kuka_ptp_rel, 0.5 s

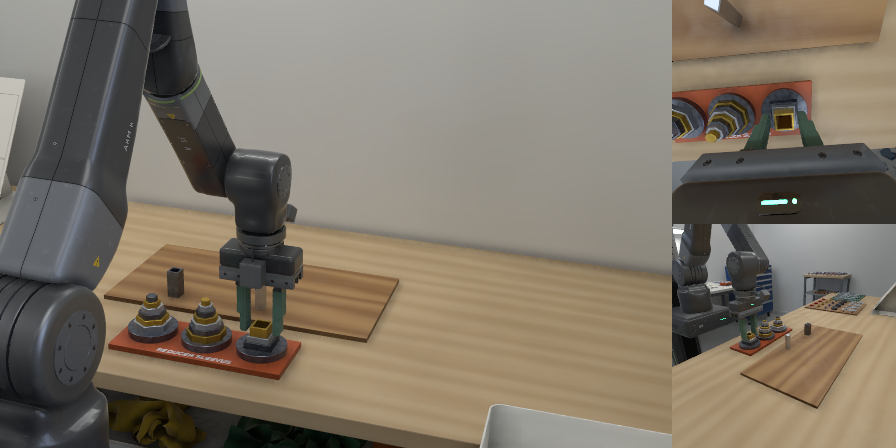R joints 3 42 100 0 38 -3, 490 -85 855, 0 0 -100, 0 -100 0, 39. Torso joints 461. Base. Camera -599 -496 1476, 90 25 -37, 28 -96 3

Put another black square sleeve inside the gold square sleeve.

PTP_REL {A1 -6.17, A2 -1.29, A3 -4.92, A4 -0.01, A5 6.31, A6 6.94}
GRIP(32.2)
